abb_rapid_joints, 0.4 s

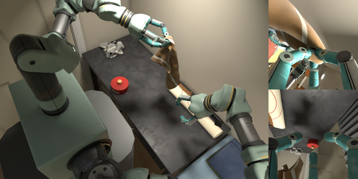R joints 95 46 -91 110 -90 79 51, 449 -107 1040, -8 50 -86, -97 18 19, 49, tips 0 -33 146, 28 16 146, -28 16 146. L joints 100 57 -71 135 -119 51 86, 457 69 1260, 55 -76 -34, 80 36 47, 0, tips 0 10 144, 6 -2 143, -8 -3 143. Torso joints 390. Base. Camera 36 -342 1732, 34 50 -80, 84 -55 2
T_ROB_R: MoveAbsJ [95.3,46.3,-91.2,110.0,-89.9,79.1,50.7], vmax, fine, tool0;
T_ROB_R: g_MoveTo 49.2;
T_ROB_R: Set_thumb [0.0,-33.1,146.1];
T_ROB_R: Set_index [27.9,16.4,146.0];
T_ROB_R: Set_middle [-27.9,16.3,145.9];
T_ROB_L: MoveAbsJ [99.7,57.3,-71.3,135.1,-118.9,50.9,86.3], vmax, fine, tool0;
T_ROB_L: g_MoveTo 0.5;
T_ROB_L: Set_thumb [0.0,10.1,143.6];
T_ROB_L: Set_index [5.8,-2.3,142.7];
T_ROB_L: Set_middle [-7.9,-2.8,142.9];
Set_torso [389.7];
Set_base [0.0,0.0,0.0];

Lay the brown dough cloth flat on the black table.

T_ROB_R: MoveAbsJ [85.7,54.2,-82.1,110.7,-77.0,68.5,51.5], vmax, fine, tool0;
T_ROB_R: g_MoveTo 51.4;
T_ROB_R: Set_thumb [0.0,-33.3,146.0];
T_ROB_R: Set_index [28.9,17.4,147.0];
T_ROB_R: Set_middle [-28.9,17.3,147.0];
T_ROB_L: g_MoveTo 5.8;
T_ROB_L: Set_thumb [0.0,-4.7,134.6];
T_ROB_L: Set_index [-11.4,6.6,130.0];
T_ROB_L: Set_middle [12.1,6.9,129.4];
